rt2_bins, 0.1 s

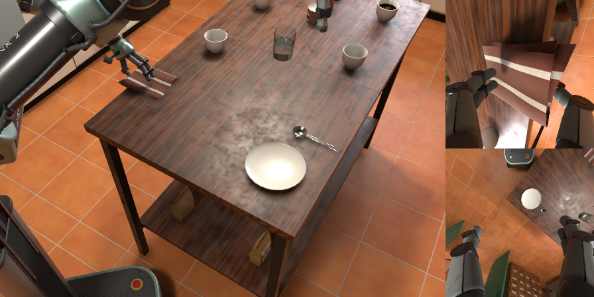R 623 -14 591, 0 0 -100, 0 100 0, 126, tips 0 -75 146, 12 74 147, -12 74 147. L 310 563 13, 43 -42 -80, -57 56 -60, 79, tips 0 50 145, 12 -47 147, -12 -46 146. Camera 357 -608 951, 13 64 -76, 98 -21 -1

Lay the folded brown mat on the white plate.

0 128 128 128 128 128 128 0 128 128 128 128 128 128 128 128 128 127 128 132 128 128 128 110 128 128 128 128 129 128 128 129 128
